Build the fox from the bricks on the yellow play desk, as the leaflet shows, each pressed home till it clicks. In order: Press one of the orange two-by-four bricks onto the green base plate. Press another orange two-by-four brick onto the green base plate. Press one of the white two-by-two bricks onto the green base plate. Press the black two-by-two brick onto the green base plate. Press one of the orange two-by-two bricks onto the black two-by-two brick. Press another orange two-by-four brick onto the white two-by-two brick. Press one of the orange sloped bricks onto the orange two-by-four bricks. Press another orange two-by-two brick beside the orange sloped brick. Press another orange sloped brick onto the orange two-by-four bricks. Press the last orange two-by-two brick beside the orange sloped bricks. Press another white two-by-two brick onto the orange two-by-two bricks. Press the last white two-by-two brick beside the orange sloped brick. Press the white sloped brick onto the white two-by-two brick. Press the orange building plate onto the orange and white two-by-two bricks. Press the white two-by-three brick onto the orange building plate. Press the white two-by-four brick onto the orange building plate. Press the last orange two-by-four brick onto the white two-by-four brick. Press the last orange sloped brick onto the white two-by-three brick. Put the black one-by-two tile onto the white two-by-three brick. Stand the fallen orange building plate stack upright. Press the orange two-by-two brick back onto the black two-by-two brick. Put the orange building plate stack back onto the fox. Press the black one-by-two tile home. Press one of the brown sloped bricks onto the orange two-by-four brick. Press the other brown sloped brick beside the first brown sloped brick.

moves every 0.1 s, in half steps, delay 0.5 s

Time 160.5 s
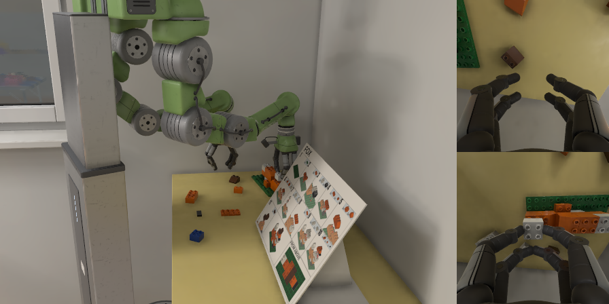C519 R553642605504600501473500596025t519481646i518521646m482505641r482495641e500587546 L495647639499600501404499473042t518529646i518471646m482472646r482529646e428595602

hold
Ri501454471
hold
hold
Ri501454472
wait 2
R500504500499498498500
hold
R498506501497498499500t499530485i501454471
R498508501i501454471
R498510501500498500500i501454471
R499508498i501454471
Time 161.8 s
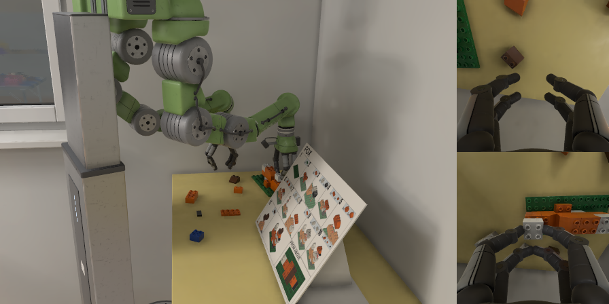C519 R553643605504600501473500596025t519481646i518521646m482505641r482495641e500588546 L495647639499600501404500473042t518529646i518471646m482472646r482529646e428595602

R499506498t501530485i501454471
R499508498i501454471
R498510501i501455472
R497514499i501455472
R497518499i501455472
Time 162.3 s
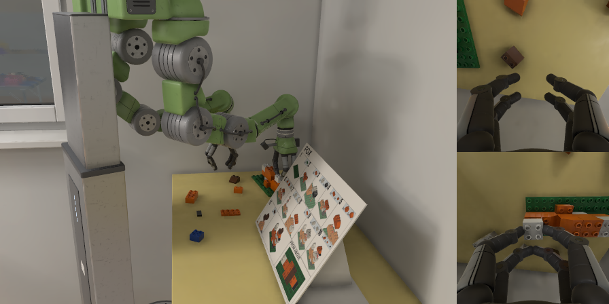C519 R553644605505600500471501596025t518481646i518521646m482505641r482495641e500588546 L495647639499600501404500473042t518529646i518471646m482472646r482529646e428595602

R497520499i501455472
R497522499i501455473
R497524499i501456473
Rt500532483i500457475
R499524496
